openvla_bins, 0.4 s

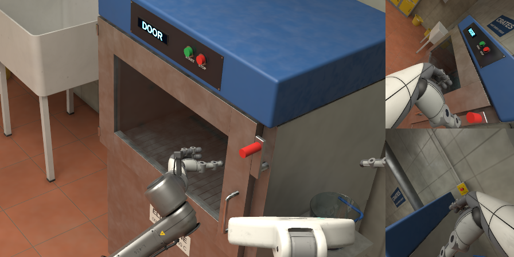R 444 42 1510, -57 -24 79, 74 -56 37, 104, tips 9 -10 133, 25 112 135, 7 113 135, -11 113 131. L 38 76 1660, 81 -18 56, 59 22 -78, 74, tips 11 -6 134, 25 -96 135, 7 -96 136, -11 -96 132. Camera 2185, 7 -82 -56

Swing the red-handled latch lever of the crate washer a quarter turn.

done
